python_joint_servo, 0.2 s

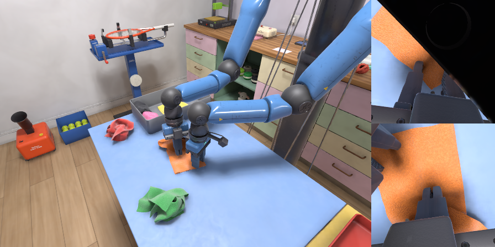R joints -7 20 76 14 -90 -66, 568 -101 18, 8 25 -97, 96 -28 0, 2. L joints -27 26 68 0 -93 -41, 534 -15 15, 1 0 -100, -93 -37 -1, 30. Torso joints 702. Base. Camera 850 402 607, -42 -66 -62, -83 56 -3
right.servo_j([-0.125, 0.342, 1.332, 0.237, -1.567, -1.148])
right.gripper.move(0.002)
left.servo_j([-0.471, 0.446, 1.186, -0.004, -1.627, -0.719])
left.gripper.move(0.030)
torso.move(0.702)
base.move(0.000, 0.000, 0.000)

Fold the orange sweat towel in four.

right.servo_j([-0.124, 0.344, 1.317, 0.238, -1.559, -1.151])
right.gripper.move(0.004)
left.servo_j([-0.471, 0.446, 1.174, -0.004, -1.615, -0.719])
left.gripper.move(0.027)
